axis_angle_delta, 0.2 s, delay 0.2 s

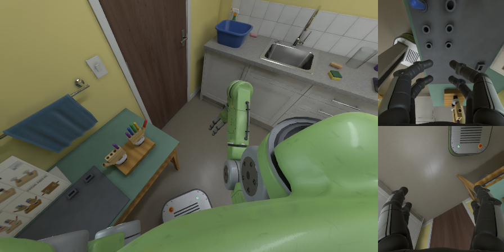R 381 -342 262, 0 0 -100, 0 100 0, 126, tips 18 -74 147, 18 74 147, -18 74 147, -18 -74 147. L 165 577 178, 15 -22 -96, 85 53 1, 32, tips 19 24 147, 18 -24 147, -18 -24 146, -18 25 147. Base. Camera 97 -24 850, 51 -20 -84, -36 -93 0

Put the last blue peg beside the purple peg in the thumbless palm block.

right position: 0.0 0.1 0.0; rotation: -1.00 0.02 -0.06 0.1; index: 0.0 0.0 0.0; middle: 0.0 0.0 0.0; ring: 0.0 0.0 0.0
left position: -8.2 5.8 -3.0; rotation: 0.18 0.70 -0.69 0.7; gripper: 3.2; thumb: 0.0 0.0 0.0; index: 0.0 0.0 0.0; middle: 0.0 0.0 0.0; ring: 0.0 0.0 0.0
base: 0.0 0.0 0.0
